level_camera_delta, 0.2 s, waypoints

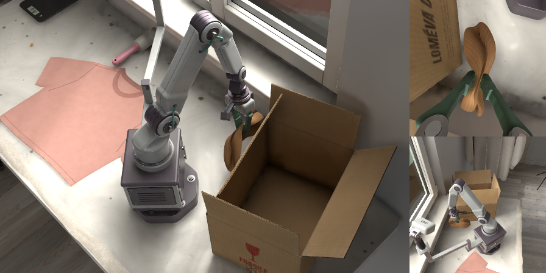R -10 1533 1170, 5 99 -15, -68 15 72, 10. Camera 1685, -7 80 60, 100 8 0

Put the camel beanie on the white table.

R490561518487500494496
